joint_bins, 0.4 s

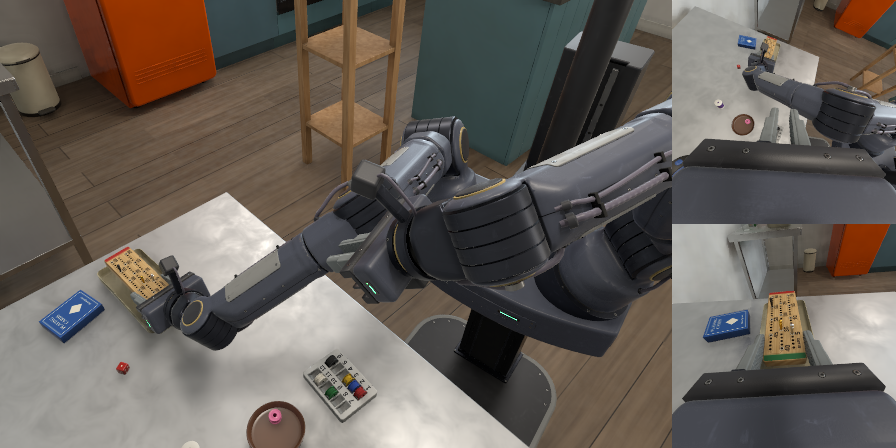R joints -17 79 -62 69 145 -51 116, 569 -491 58, -7 -91 -40, -100 8 0, 55. L joints -36 37 -19 63 38 78 112, 502 -90 366, -7 -73 -68, -99 -5 16, 15. Torso joints 539. Camera 819 145 799, -57 -44 -69, -62 78 0

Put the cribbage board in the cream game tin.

142 129 150 120 106 121 144 104 128 128 128 128 128 128 128 36 128
